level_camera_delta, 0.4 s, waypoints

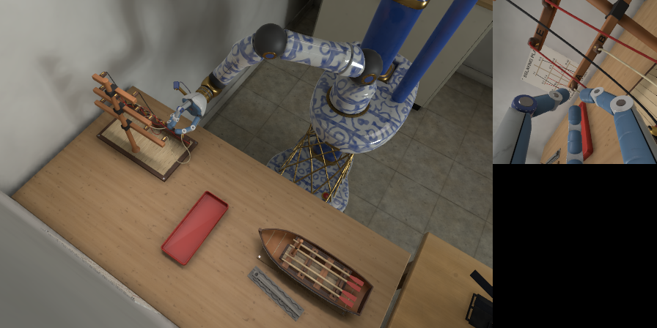R -187 981 656, -55 0 -83, 1 100 0, 17, tips 0 -17 147, 14 8 147, -15 9 147. Base. Camera 1152, 5 88 47, 100 -6 0

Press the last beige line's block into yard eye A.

R512500517500500500513t500494500i506503500m495503500 B500500500
